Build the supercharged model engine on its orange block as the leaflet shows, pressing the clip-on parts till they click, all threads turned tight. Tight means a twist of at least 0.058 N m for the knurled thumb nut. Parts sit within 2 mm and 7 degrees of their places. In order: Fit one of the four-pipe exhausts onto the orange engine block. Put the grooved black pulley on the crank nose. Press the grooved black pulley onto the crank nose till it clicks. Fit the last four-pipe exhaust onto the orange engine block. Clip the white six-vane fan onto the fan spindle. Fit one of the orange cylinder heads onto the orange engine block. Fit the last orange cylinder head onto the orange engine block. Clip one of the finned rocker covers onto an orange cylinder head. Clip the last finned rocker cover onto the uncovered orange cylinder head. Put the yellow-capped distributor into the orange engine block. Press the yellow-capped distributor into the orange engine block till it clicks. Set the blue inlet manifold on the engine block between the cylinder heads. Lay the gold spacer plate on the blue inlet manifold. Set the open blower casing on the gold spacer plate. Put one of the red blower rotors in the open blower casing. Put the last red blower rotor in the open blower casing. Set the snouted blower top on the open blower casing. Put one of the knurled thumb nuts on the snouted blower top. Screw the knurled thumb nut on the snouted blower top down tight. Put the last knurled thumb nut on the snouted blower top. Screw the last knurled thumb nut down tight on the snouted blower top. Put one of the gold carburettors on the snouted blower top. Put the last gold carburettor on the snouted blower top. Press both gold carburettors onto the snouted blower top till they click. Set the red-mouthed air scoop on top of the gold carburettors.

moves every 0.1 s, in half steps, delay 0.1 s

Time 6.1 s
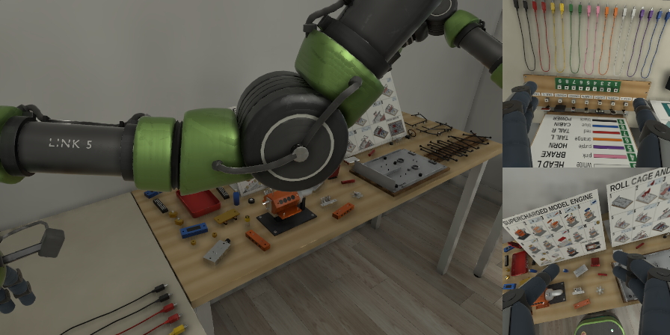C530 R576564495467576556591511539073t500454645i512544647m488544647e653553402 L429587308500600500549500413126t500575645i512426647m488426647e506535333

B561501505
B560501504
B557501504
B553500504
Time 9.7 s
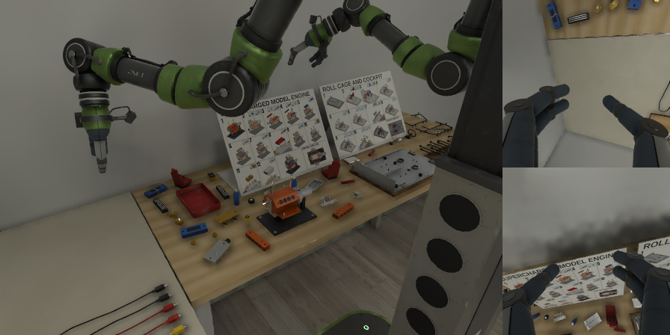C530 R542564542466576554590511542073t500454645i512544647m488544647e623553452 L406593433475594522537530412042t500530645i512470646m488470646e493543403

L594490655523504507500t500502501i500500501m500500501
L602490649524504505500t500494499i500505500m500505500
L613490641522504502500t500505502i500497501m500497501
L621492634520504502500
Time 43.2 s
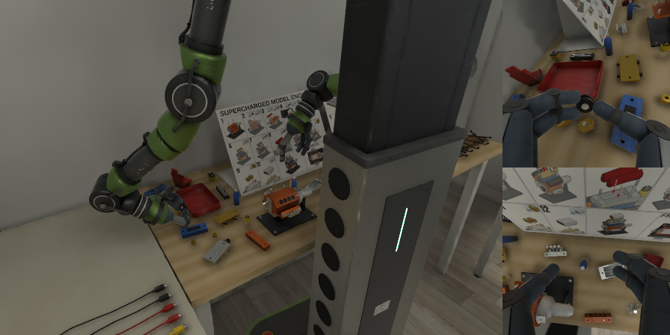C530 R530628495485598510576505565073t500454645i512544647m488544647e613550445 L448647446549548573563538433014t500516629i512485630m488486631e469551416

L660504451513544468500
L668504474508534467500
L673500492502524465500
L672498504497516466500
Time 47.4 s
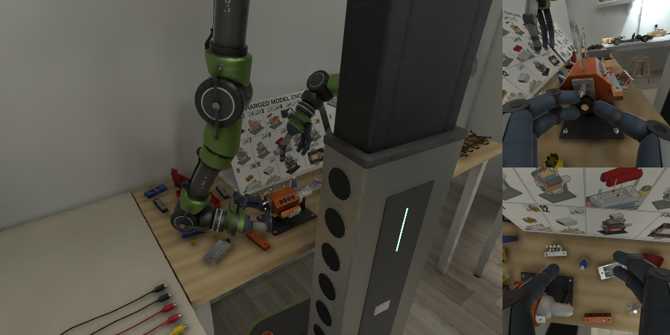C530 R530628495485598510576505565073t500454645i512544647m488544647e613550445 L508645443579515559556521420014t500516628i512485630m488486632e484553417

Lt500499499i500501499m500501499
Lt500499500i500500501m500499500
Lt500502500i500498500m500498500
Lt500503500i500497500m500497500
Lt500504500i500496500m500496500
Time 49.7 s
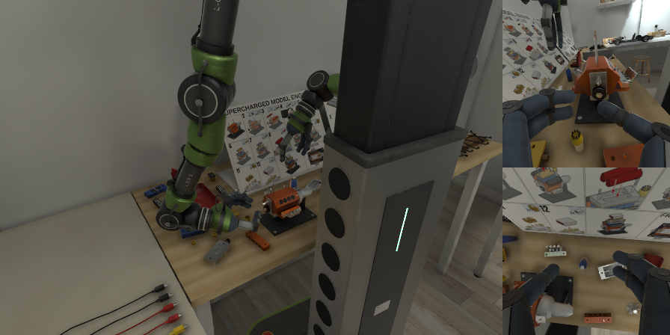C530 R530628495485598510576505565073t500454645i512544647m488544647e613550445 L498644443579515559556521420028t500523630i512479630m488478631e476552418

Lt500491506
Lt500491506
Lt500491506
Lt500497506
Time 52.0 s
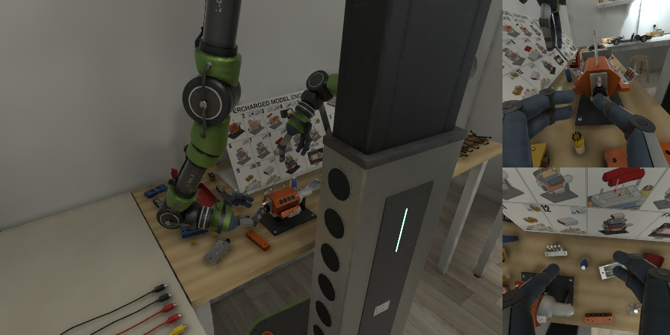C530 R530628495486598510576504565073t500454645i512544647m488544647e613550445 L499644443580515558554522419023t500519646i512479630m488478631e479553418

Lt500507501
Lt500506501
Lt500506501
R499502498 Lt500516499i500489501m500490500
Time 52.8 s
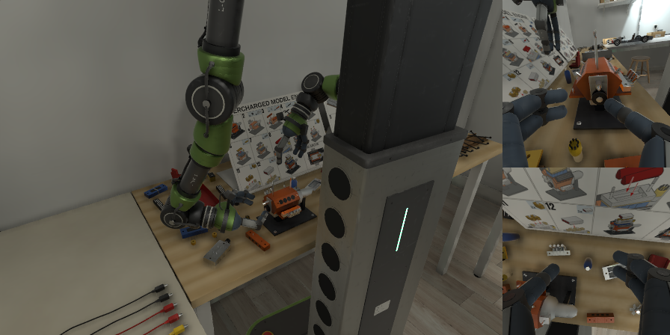C530 R526631493488599507574504568073t500454645i512544647m488544647e611551448 L501644444580515559555521419048t500534638i512469631m488469631e480553418

R410588436489484480500 L429508500498498514500t500492504i500507498m500507498
R428584441491486483500 L398514514493498525500t500501493i500497501m500496501
R456560458 L377520535481496538500t500500490i500496501m500496501
R480532475 L377520551468494545500t500500499i500499500m500500499
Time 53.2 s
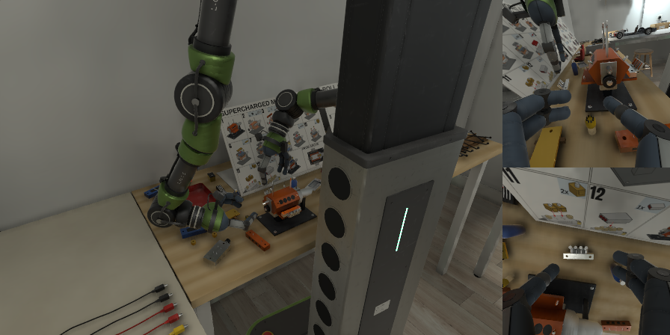C530 R513643484499600501568500573073t500454645i512544647m488544647e599554460 L490646445578522559554524420044t500534640i512472630m488472630e474552418

L400516563454492549500t500501494i500497500m500497500
L431508563446488551500t500500494
R502500499 L463502554437484550500t500501493
L484498541432478553500t500501501i500501500m500501500
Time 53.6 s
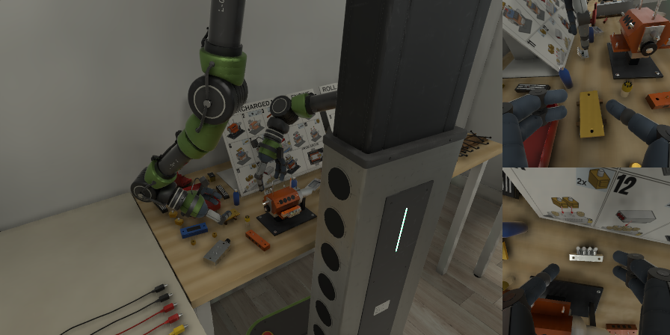C530 R511646481500600500567500574073t500454645i512544647m488544647e594554462 L474649454566554552552518416048t500534633i512469630m488469630e481553419

L492494527432470555500t500499498i500499501m500500501
L488492519436464556500
L467486526443458558500t500499497i500499500
L446478536451454561500
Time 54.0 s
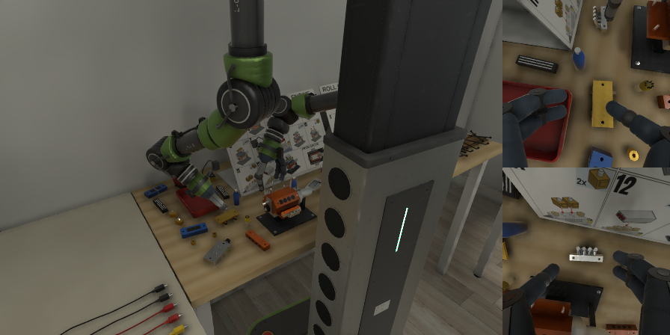C530 R511646482500600500567500574073t500454645i512544647m488544647e594554462 L471650458539586534561504421047t500533631i512468631m488468631e497554413

L436466548463454556500
L439458551476458547500
L460466538489470532500
L479478523
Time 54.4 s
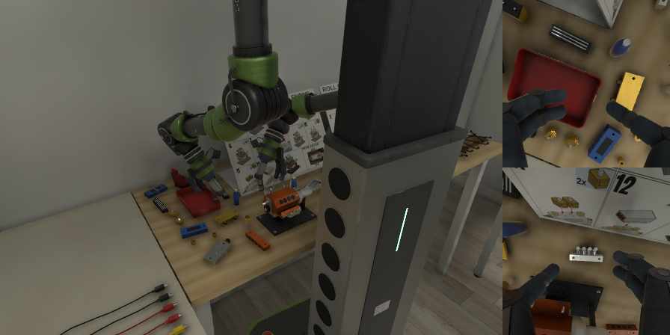C530 R511646482500600500567500574073t500454645i512544647m488544647e594554462 L461645465505598520576509435048t500533630i512468631m488468631e500554409

hold
hold
L501498498
L501500498500500500500
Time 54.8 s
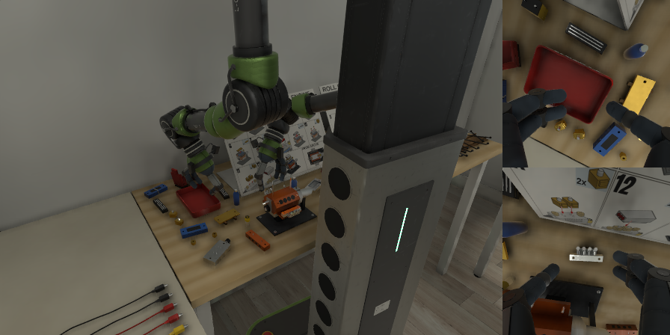C530 R511646481500600500567500574073t500454645i512544647m488544647e594554462 L459644467499598520578513439048t500533630i512468631m488468631e500554408

R500504500
R500522500500498500500
R500542500
R502554499
R502554499
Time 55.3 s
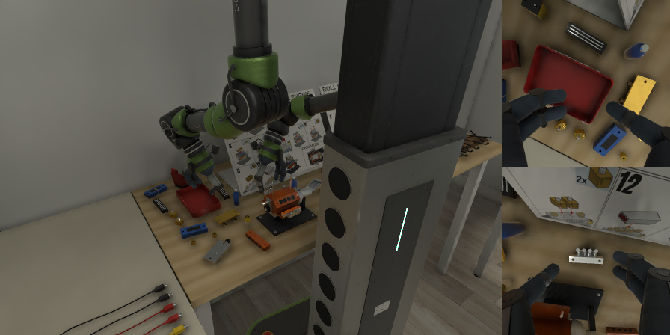C530 R511649482500600500567500575073t500454645i512544647m488544647e593554463 L459644467499598520578513439048t500533630i512468631m488468631e500554409

R502544499
R502532499
R501518498
hold
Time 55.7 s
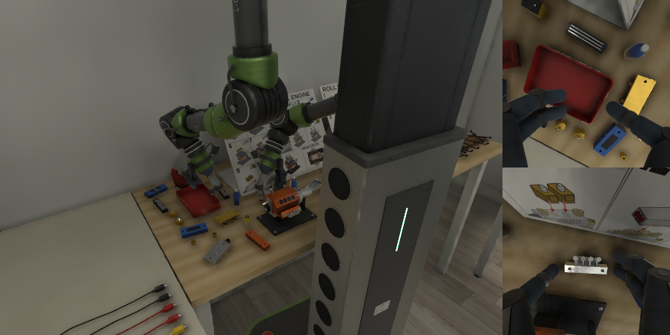C530 R511656482500600500566500575073t500454645i512544647m488544647e589554464 L459644467499598520578513439048t500533630i512468631m488468631e500554409

hold
hold
hold
Rt500509500i500492500m500492500
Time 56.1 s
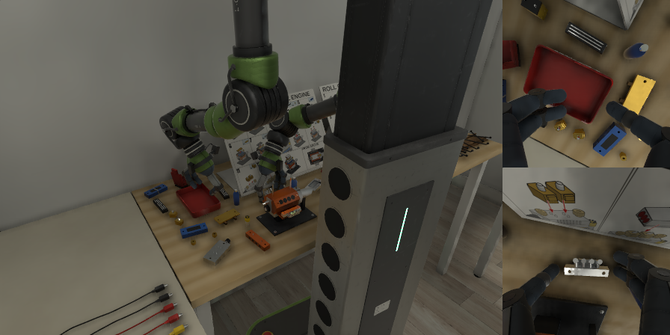C530 R511657482500600500566500575074t500454645i512545647m488545647e588554465 L459644467499598520578513439048t500533630i512468631m488468631e500554409

Rt500504500i500497500m500497500
R502502499t500514498i500489499m500489499
Rt500526494i500479497m500478497
Rt500533490i500472494m500471494
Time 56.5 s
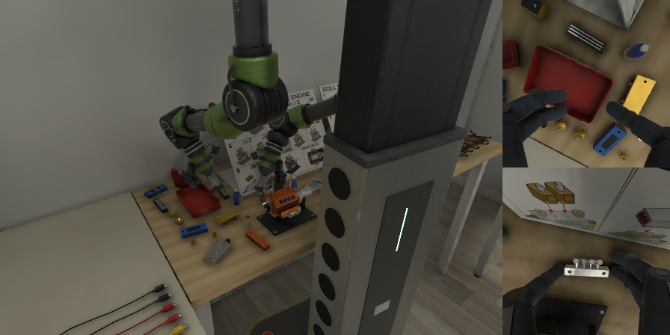C530 R511657482500600500566499575058t500464644i512538646m488539646e588554465 L459644467499598520578513439048t500533630i512468631m488468631e500554409

Rt500525493i500480496m500474495
R504492499t500521495i500489498m500476496
R502474499t500514498i500495500m500481498
R501442496500500500500t500507500i500500501m500487499
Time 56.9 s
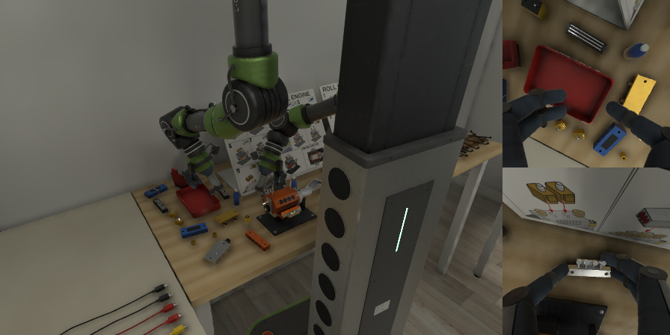C530 R511657482500600500566500575049t500468644i512528645m488540646e588554465 L459644467499598520578513439048t500533630i512468631m488468631e500554409

R501408490501502498500t500503501i500503501m500490500
R498382470502506499500t500502501i500504501m500491500
R498372441503514497500t500502500m500492499
R496394415502520499500t500502499m500493499
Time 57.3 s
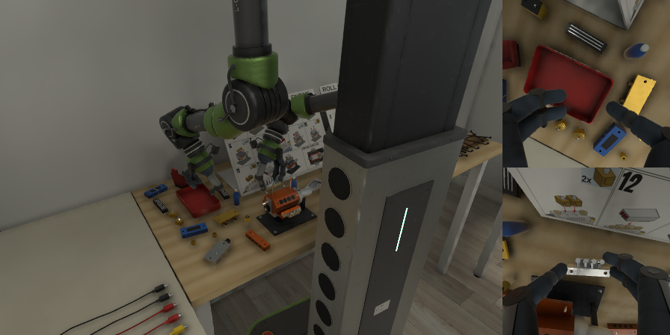C530 R511644480501600501568499574053t500465646i512531646m488539647e594554462 L459644467500598520578513439048t500533630i512468631m488468631e500554409

R491444395499524502500
R494494400497520503500t500505499i500500499m500493499
R500532423t500508499i500497499m500491499
R506540452t500509499i500496499m500490499
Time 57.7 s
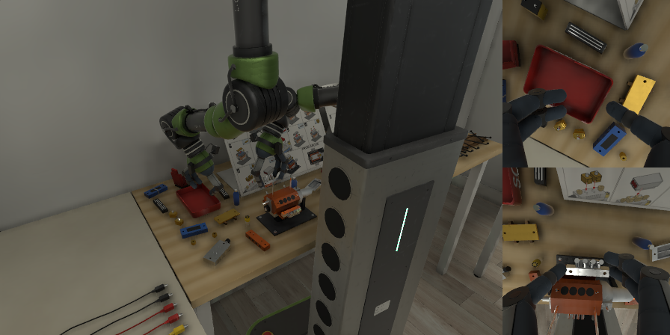C530 R510635465501600501575499566054t500464645i512532646m488538647e603554460 L459644467499598520578513439048t500533630i512468631m488468631e500554409

R507530477
Ri500499500
Rt500506499i500501500m500491499
Rt500504499i500502500m500492499
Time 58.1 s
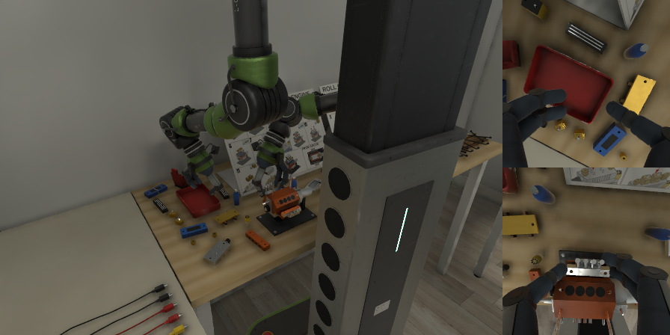C530 R510640461500600500576500565052t500465645i512529646m488539647e604553461 L459644467499598520578513439048t500533630i512468631m488468631e500554409

Rt500503500i500502501
Rm500493500
R501500496t500505499m500492499
R500502494t500507499i500499500m500492499
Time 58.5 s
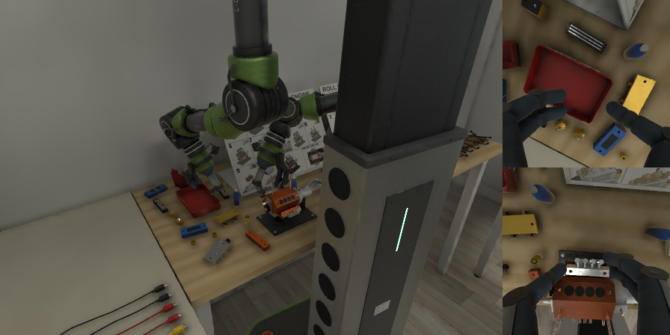C530 R510640461500600500576500565054t500464645i512531646m488539647e604553461 L459644467499598520578513439048t500533630i512468631m488468631e500554409

R498502491
R498504493t500505499
R499504496
R502508499t500504500i500501500m500492499
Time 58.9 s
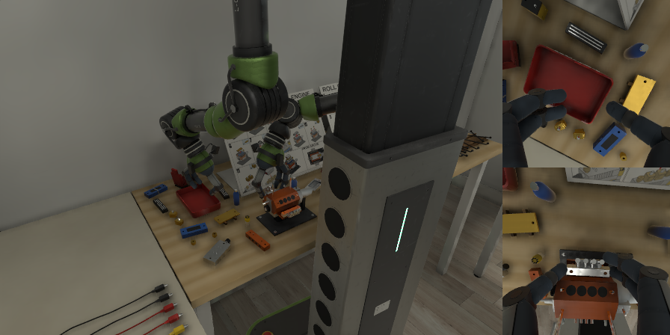C530 R510640460500600500576500565053t500465645i512531646m488539647e603553461 L459644467499598520578513439048t500533630i512468631m488468631e500554409

R502506501
R502506501
R500504500
R499502498
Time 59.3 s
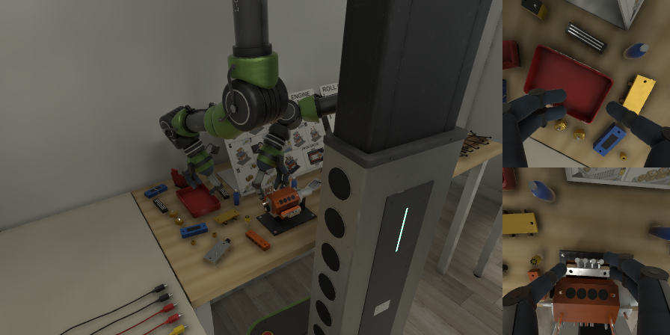C530 R510641460500600500576500565054t500464646i512531646m488539647e603554461 L459644467499598520578513439048t500533630i512468631m488468631e500554409

hold
R501500496
hold
R503500497
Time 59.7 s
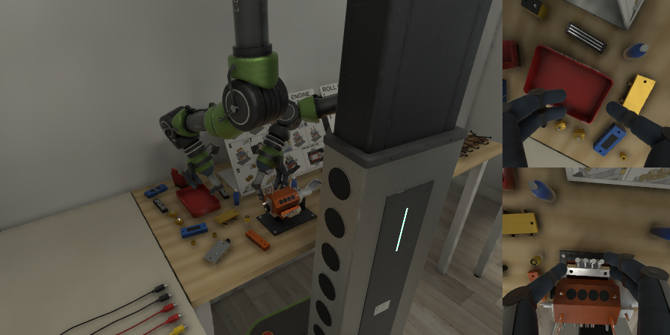C530 R510642460500600500576500565053t500465646i512532646m488539647e602554461 L459644467499598520578513439048t500533630i512468631m488468631e500554409

R502504499
R502506499t500504499m500493499
R502508501
hold
